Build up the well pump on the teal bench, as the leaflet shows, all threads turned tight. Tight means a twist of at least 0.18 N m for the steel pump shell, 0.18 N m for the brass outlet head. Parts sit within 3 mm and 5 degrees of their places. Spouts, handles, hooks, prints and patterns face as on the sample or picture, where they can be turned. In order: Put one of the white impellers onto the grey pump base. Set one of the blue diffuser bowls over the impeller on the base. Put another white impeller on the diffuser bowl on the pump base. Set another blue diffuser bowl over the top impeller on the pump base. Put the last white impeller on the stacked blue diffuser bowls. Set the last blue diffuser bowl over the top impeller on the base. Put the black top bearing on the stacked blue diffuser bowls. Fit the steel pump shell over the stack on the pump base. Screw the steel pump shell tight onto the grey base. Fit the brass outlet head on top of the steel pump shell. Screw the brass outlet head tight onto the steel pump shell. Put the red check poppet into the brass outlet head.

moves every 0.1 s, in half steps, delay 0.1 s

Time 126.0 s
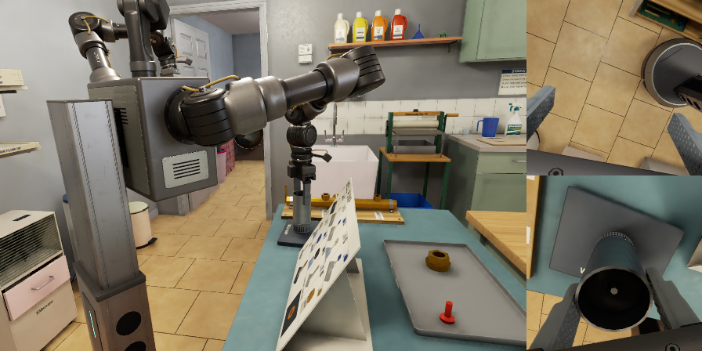C515 R527590495500600500518500402060e557492451 L407509596520598499497500400110e339443560

R500500500499570502500e502504497
R500502500499570502500
R501502498499570502500
R501502498501570503500
R501502498502570501500e503504495
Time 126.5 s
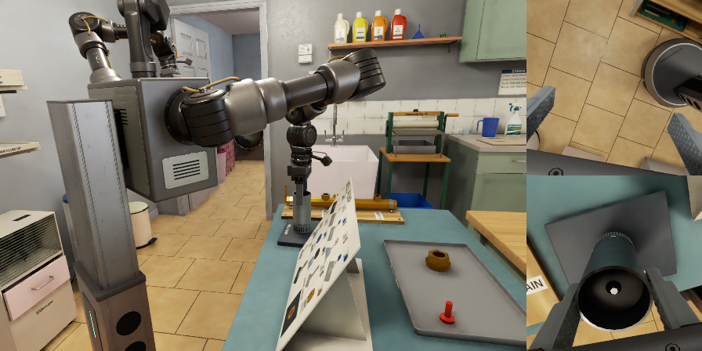C515 R527590495500600500460500408060e558494450 L407509596520598499497500400110e339444560

R501502498500568500500
R501500498500498500500
hold
hold
hold
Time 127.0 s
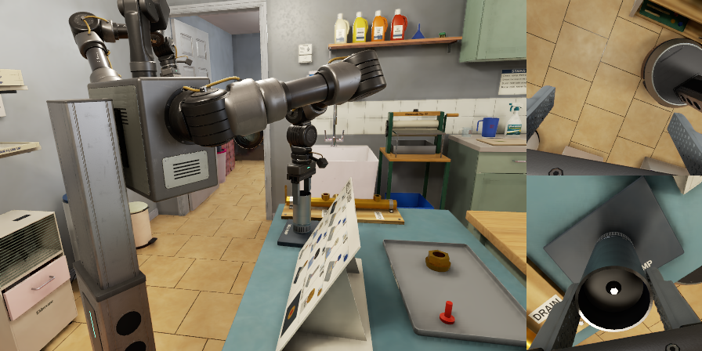C515 R527590495500600500444500417060e558494450 L407509596520598499497500400110e339443560

hold
R501500498500508500500
R501500498500518500500
R501500498500524500500
R501500498500526500500
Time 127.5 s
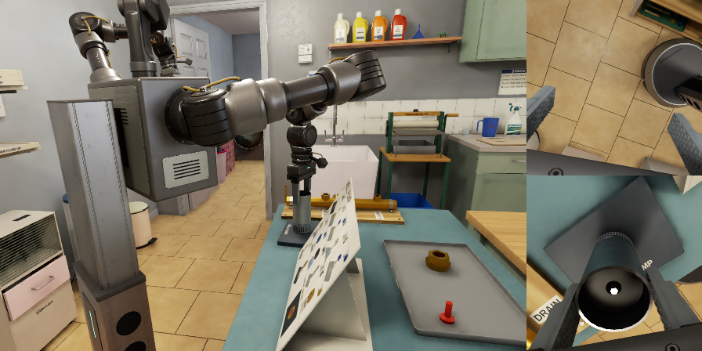C515 R527590495500600500438500422060e558494450 L407509596520598499497500400110e339443560

R501500498500528500500
R501500498500526500500
R501500498500516500500
R500500500
hold
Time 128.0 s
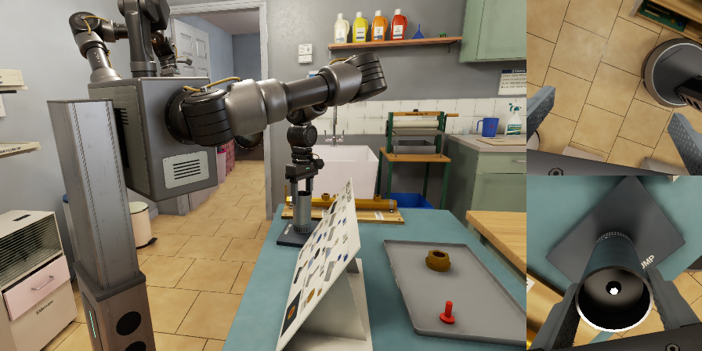C515 R527590495500600500427500432060e558495450 L407509596520598499497500400110e339443560

R499500502500504500500
hold
R500500500500504500516
hold
hold
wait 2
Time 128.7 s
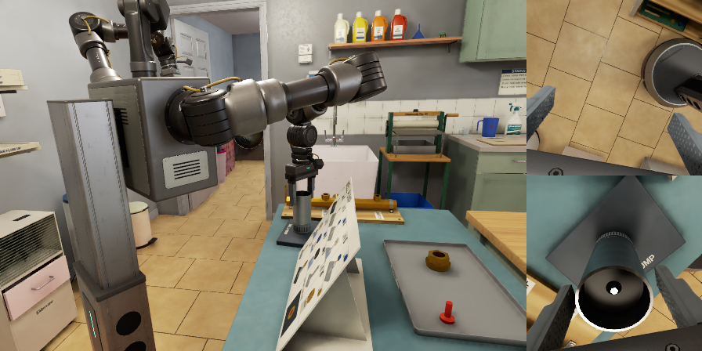C515 R527590495500600500426500433076e558495450 L407509596520598499497500400110e339443560

hold
R500492500
R500480500
R504456500500498500500
R514432499500492500500
R543432498500480500500
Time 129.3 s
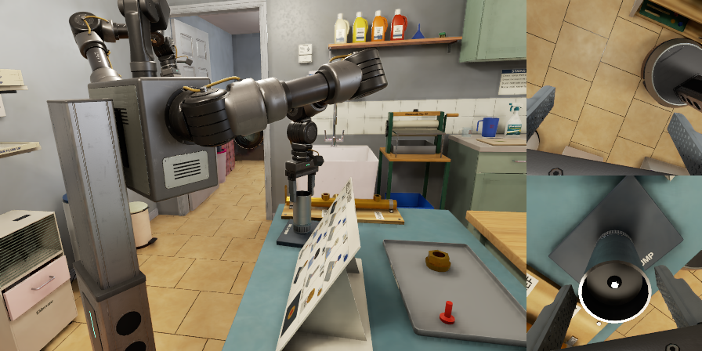C515 R528585495500600500426500432076e558490448 L407509596520598499497500400110e339443560

R582458495500462500500e505468452
R613488490500448500497e510490452
R628498488500440500500e511496455
R626500484500436500500e509498461
R624500479501430498494e506498466
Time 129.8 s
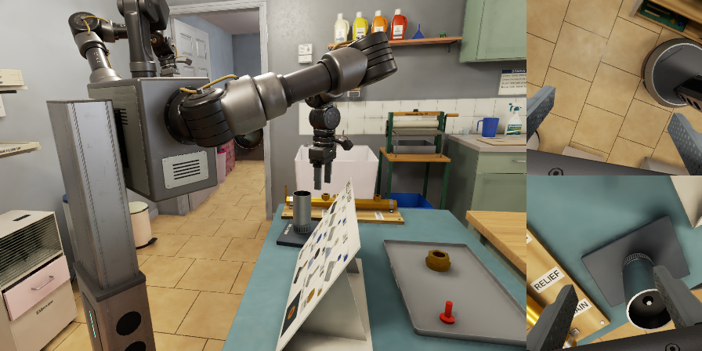C515 R550577494499600500456500410073e560486436 L407509596520598499497500400110e339443560

R619500468501426498489e505498468
R617500460501426498500e503496472
R612500448501424498494e504498470
R610502437501424498500e508510463
R599502424501424498500e509512457
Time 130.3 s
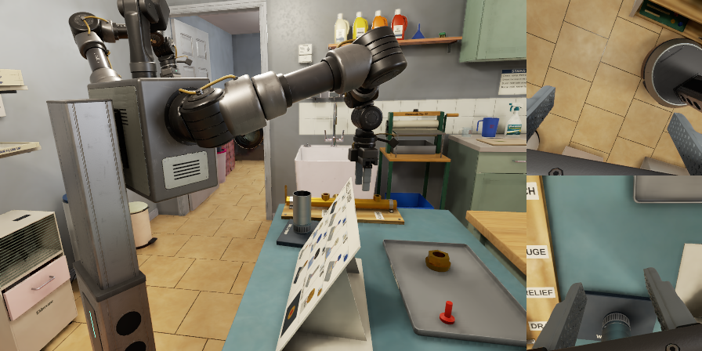C515 R579577484499600500517500401056e561486428 L407509596520598499497500400110e339444560

R592502413498424499500e508514451
R579504407499426497500e507514449
R571510400501430498500e508518444
R566520397500432500497e506524443
R561530394500436500500e507532446
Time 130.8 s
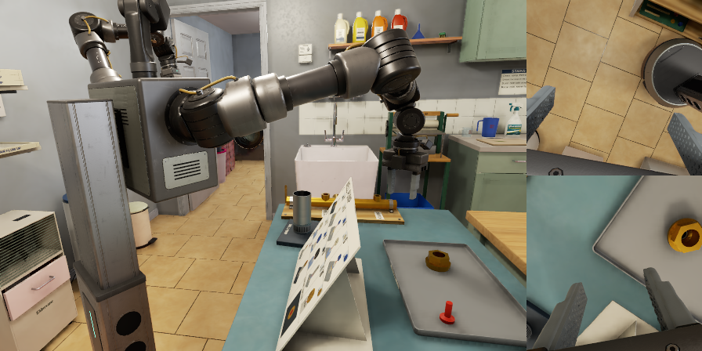C515 R600578462500600500571500429056e563490416 L407509596520598499497500400110e339444560

R552548401498442499500e506542450
R544566410499452497500e508556456
R533584429500468500500e508570467
R521594452500484500500e508572484
R512584477e507558497
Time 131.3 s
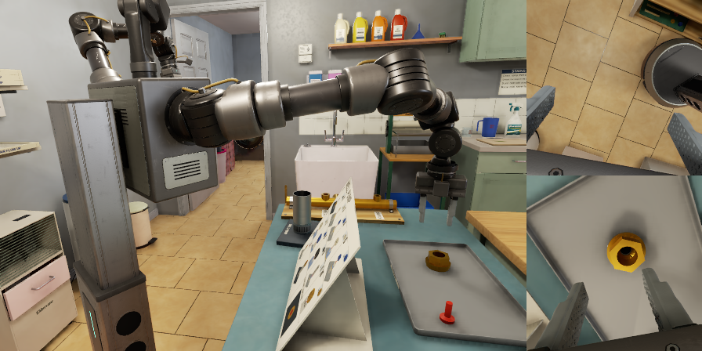C515 R611594441499600500593501462053e565504407 L407509596520598499497500400110e339444560

R505562491e503548502
R501534498
hold
R499502502
hold
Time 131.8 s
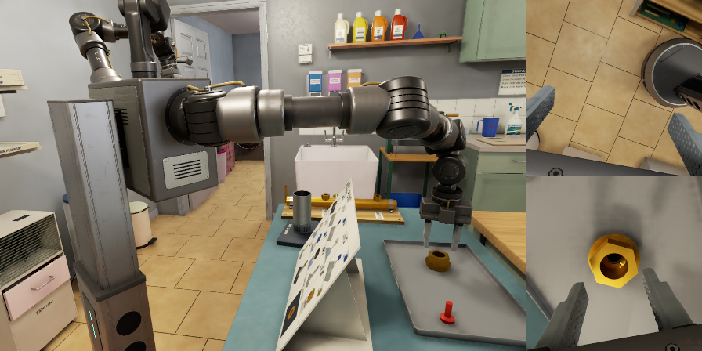C515 R612605439500600500593500463053e565511407 L407509596520598499497500400110e339444560

hold
hold
R502510504
R505520508500498500500
R507534509
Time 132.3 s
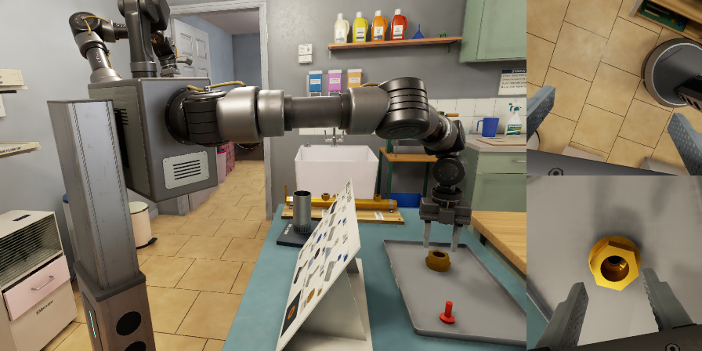C515 R612607440500600500593500464053e565512409 L407509596520598499497500400110e339444560

R506542506500498500500
R502542504
R502532501
R502516501
hold
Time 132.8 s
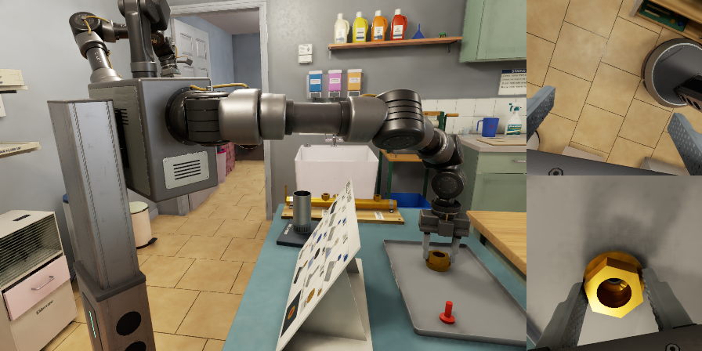C515 R613615440499600500593500464053e565518413 L407509596520598499497500400110e339444560

hold
hold
R500500500
R500500500500500500484
hold
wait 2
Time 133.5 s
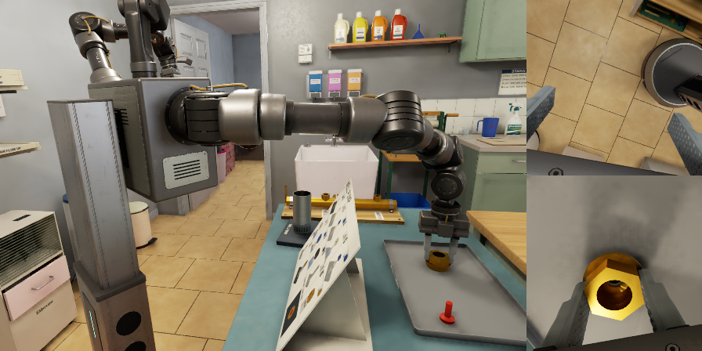C515 R613615441500600500593500464046e565518413 L407509596520598499497500400110e339444560

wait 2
R500486500
R500470500
R499436502
R493406503
R489384510501500498500
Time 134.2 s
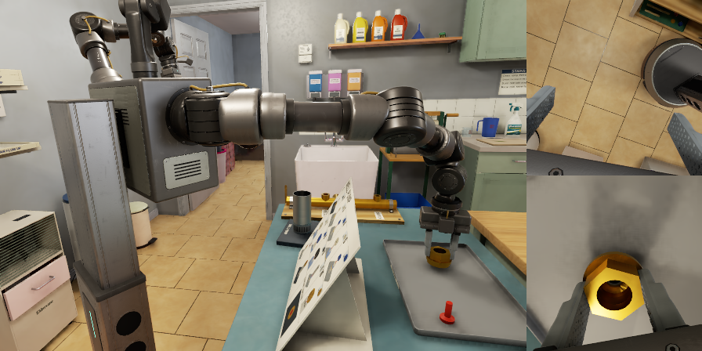C515 R613608441500600500593500464046e565511410 L408509596520598499497500400110e339444560

R484378516500498500500
R475380527500486500500
R467386536500470500500
R456396551500450500500e487422506
R443408564500434500500e487424518
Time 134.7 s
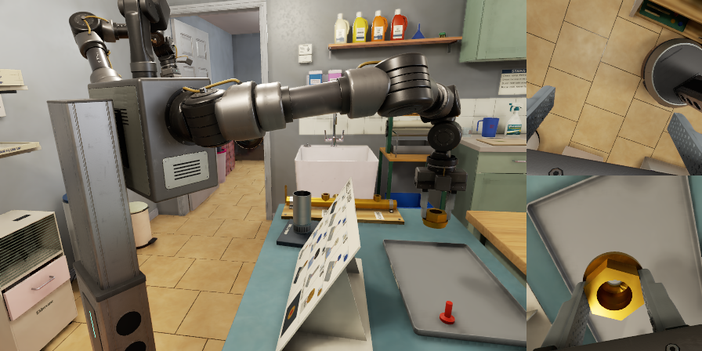C515 R608580446501600500597500477046e563495407 L407509596520598499497500400110e339444560

R431426573498422499500e488440521
R421444578500416500500e490454524
R415464580499414502500e490462532
R414480577499414502500e492468537
R413492572500414500500
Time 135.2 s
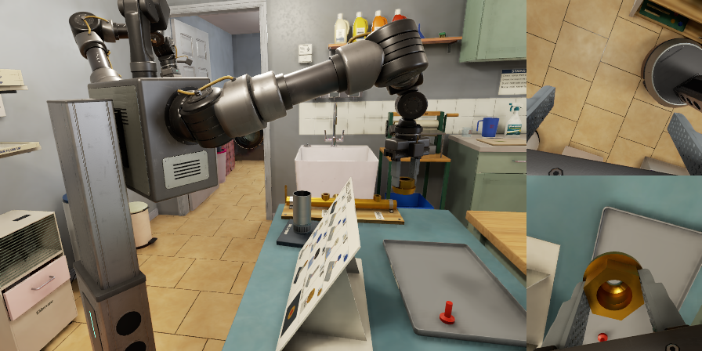C515 R590566464501600500591499542046e561483413 L407509596520598499497500400110e339444560

R410496570500412500500
R405496565499414502500
R403496561499414502500
R398496553500414500500
R393498550502412501500
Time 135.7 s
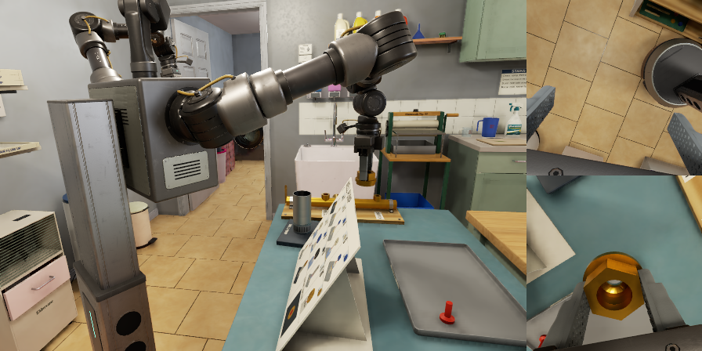C515 R568566480501600499539500592046e559479423 L407509596520598499497500400110e339444560

R389500546501414503500e486478550
R387502542499418502500e483478560
R383506540500422500500e480480565
R385512536500428500500
R396524529499448502500
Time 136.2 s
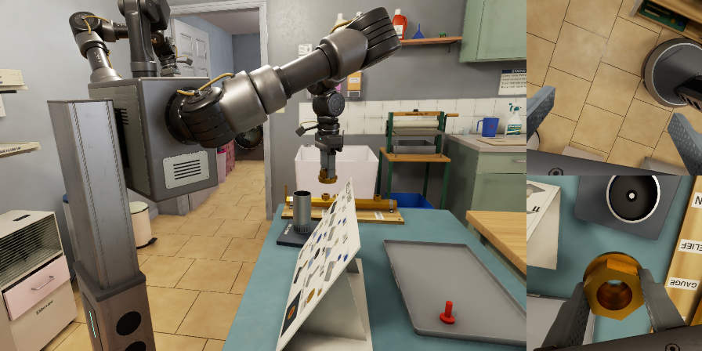C515 R541567491501600500469500595046e555475438 L407509596520598499497500400110e339444560

R417534523499468502500
R448538513499486502500
R481532505502494501500
R498520499
hold
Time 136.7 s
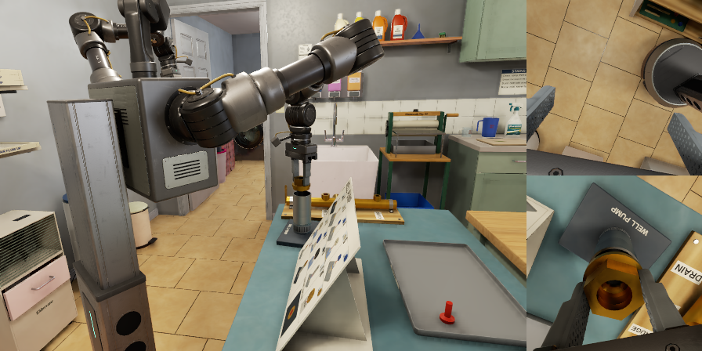C515 R526576495501600500450500586046e554480447 L407509596520598499497500400110e339444560

hold
hold
hold
hold
R500496500
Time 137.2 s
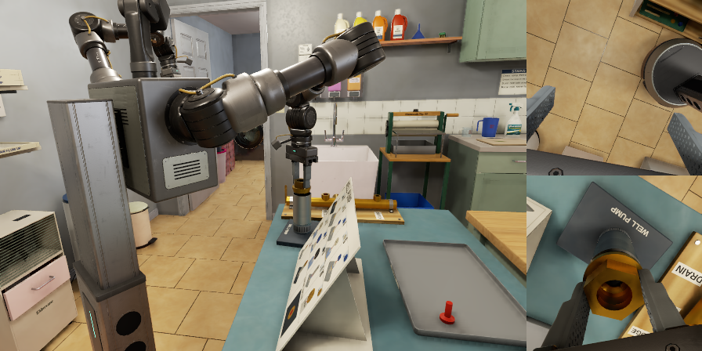C515 R526576495500600500450500587046e554480447 L407509596520598499497500400110e339444560

R500498500
R502502501
R502506501
hold
hold
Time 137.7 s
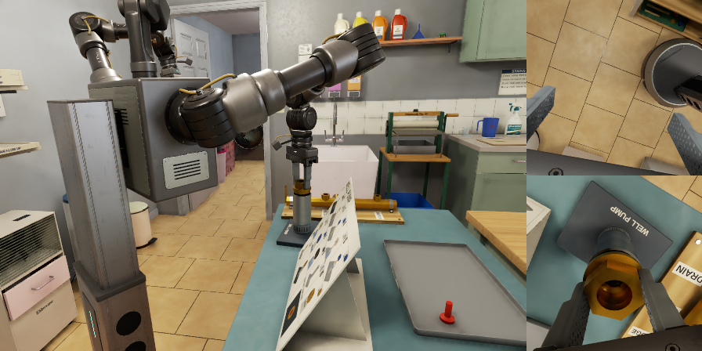C515 R527577495500600500450500587046e555481448 L407509596520598499497500400110e339444560

R500496500
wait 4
R500498500
R498500499
R498504499
R498506499
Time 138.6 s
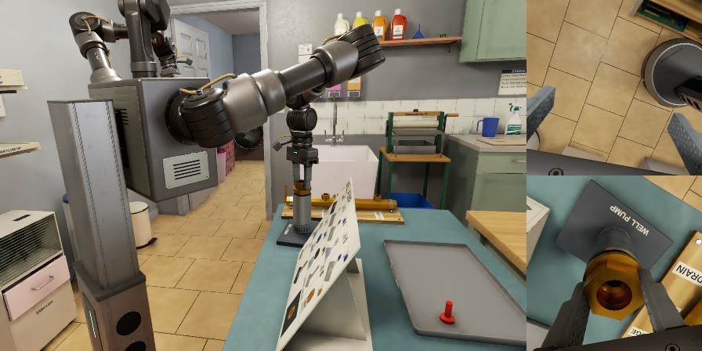C515 R527578495500600500450500587046e555481448 L407509596520598499497500400110e339444560

R500506500
hold
R500502500
hold
hold
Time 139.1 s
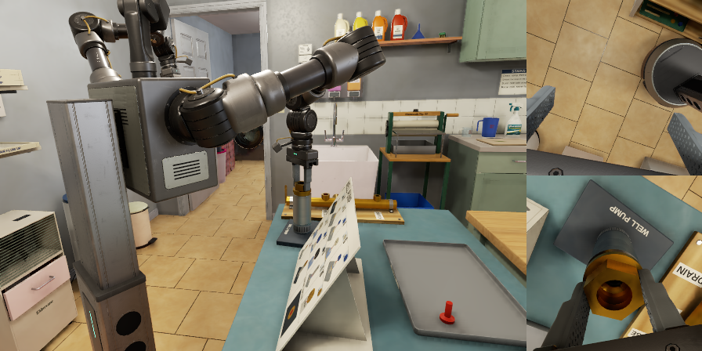C515 R527579495500600501450499587046e555482448 L407509596520598499497500400110e339444560

R500502500498530499500
R500502500498562499500
R500502500498592499500e500504504
R500496500500608500500
R500496500500618500500
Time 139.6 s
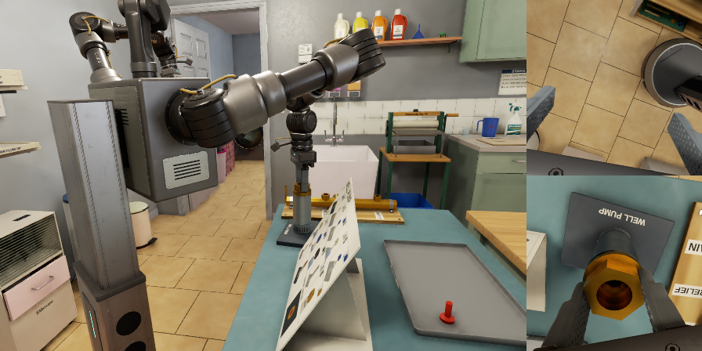C515 R527579495500600500502500600046e555483448 L407509596520598499497500400110e339444560

R500496500501618498500e503504499
R500496500501620498500
R498496499501620498500e500500500
R498496499501620498500
R498496499501620498500
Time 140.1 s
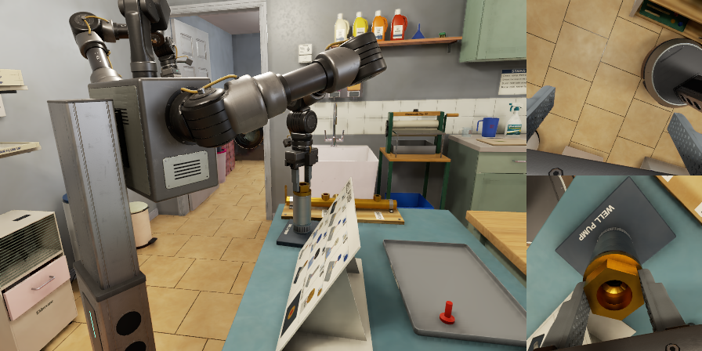C515 R527580495500600500586500551046e556485448 L407509596520598499497500400110e339444560

R498496499501620498500e503506499
R498496499501620498500
R498496499501618498500e500502500
R498496499501620498500
R497496498501618498500
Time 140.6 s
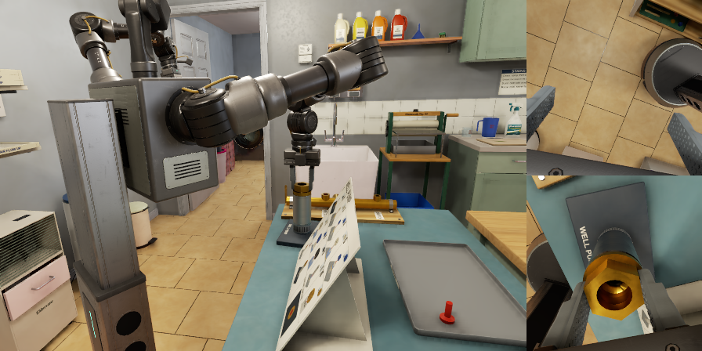C515 R527580495500600500589500454046e557487447 L407509596520598499497500400110e339444560

R497496498499620497500e501504503
R497496498499618497500e493486508
R497496498499618497500e491478507
R497496498499620497500
R497496498499618497500e497496505
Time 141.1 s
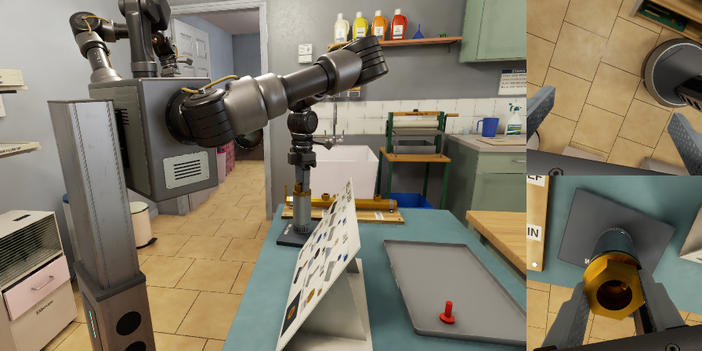C515 R527580495500600501508501400046e557486447 L407509596520598499497500400110e339444560

R498496499499620497500
R497496501498620499500
R497496501498620499500e500504504
R497496501498620499500
R497496501498620499500e500502504
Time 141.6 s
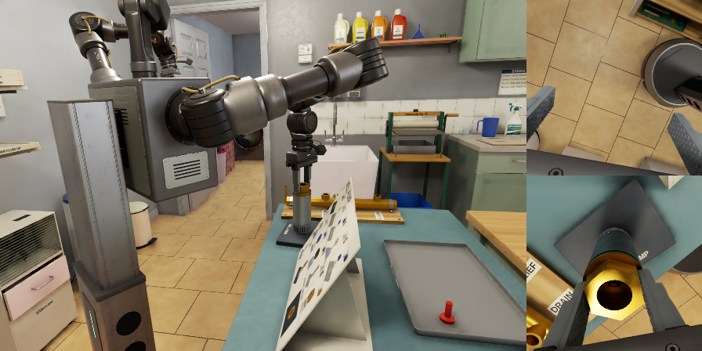C515 R527580495500600501420501441046e557488447 L407509596520598499496500400110e339444560

R497496501500620500500e491482507
R497496501500620500500e490476506
R499496502500616500500
R499496502500604500500
R499496502500584500500
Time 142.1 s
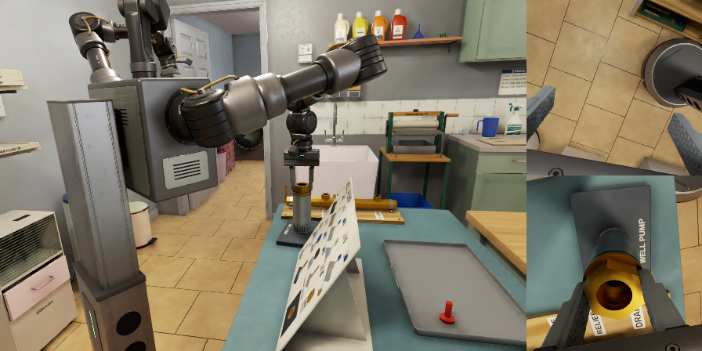C515 R527580495501600500406500534046e556486448 L407509596520598499497500400110e339444560

R499496502500550500500e499498502
R499496502500520500500
hold
hold
R499500502500500500518
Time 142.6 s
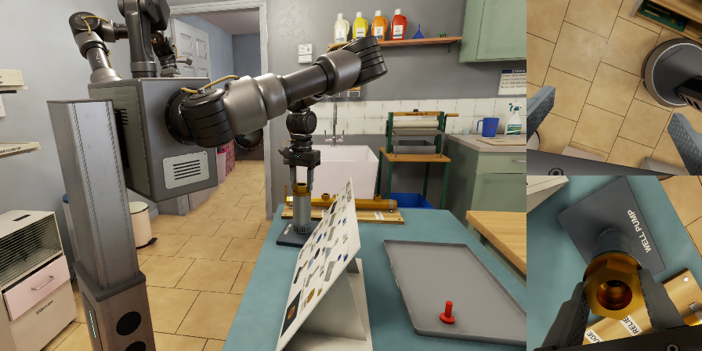C515 R527580495501600500416500554046e556486448 L407509596520598499497500400110e339444560

hold
R500500500
hold
R501500498500496500500
R501500498500472500500
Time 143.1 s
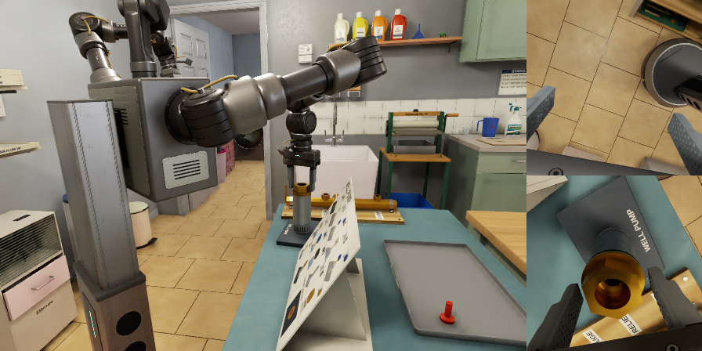C515 R527580495501600500416500554064e556487448 L407509596520598499497500400110e339444560

R501500498500442500500
R500500500500412500500e496492502
R500500500498396499500
R500498500498388499500
R500498500499384502500
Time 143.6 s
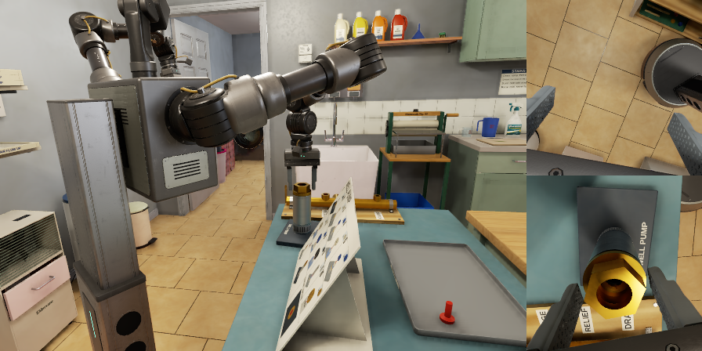C515 R527580495501600500401501485064e556485448 L407509596520598499497500400110e339444560

R500500500499384502500e495488501
R500500500500384500500
R500500500500384500500
R500498500500382500500
R500500500500384500500e496492502
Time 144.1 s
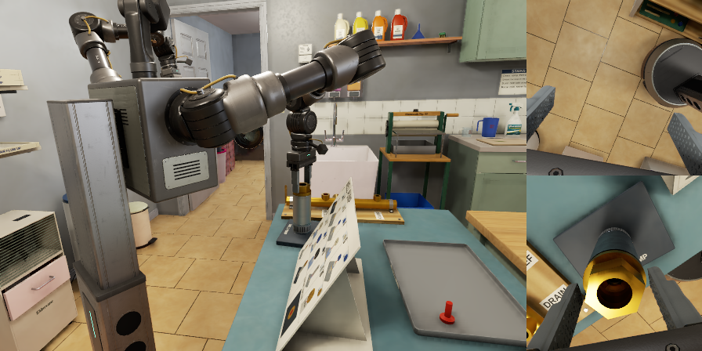C515 R527580495500600500457500410064e555484448 L407509596520598499497500400110e339444560

R500500500500384500500
R500500500500384500500
R500500500500384500500e497492501
R500500500500384500500
R500498500500384500500
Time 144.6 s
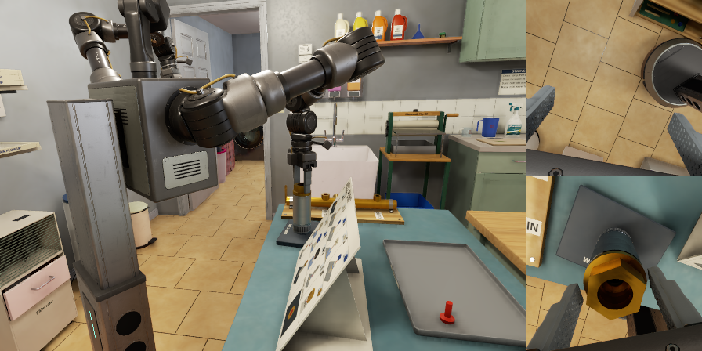C515 R527580495500600500552500415064e554481449 L407509596520598499497500400110e339444560

R500500500500384500500e493490503
R500500500500384500500
R500500500500384500500
R500498500498384499500
R501500498498384499500e495488504
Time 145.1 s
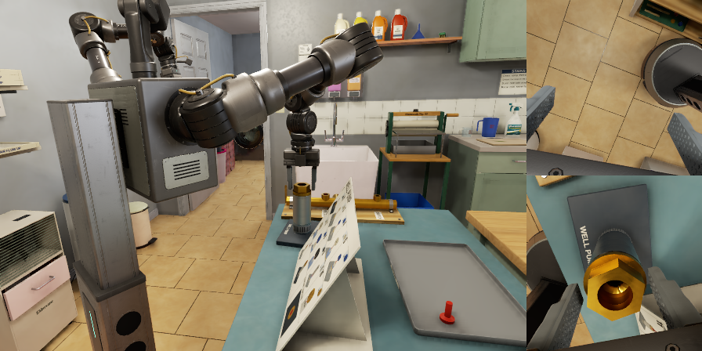C515 R527580495501600500600499496064e553480449 L407509596520598499497500400110e339444560

R500500500500384500500
R500500500499384502500
R500500500499384502500e495490501
R502500501500384500500
R502500501500386500500
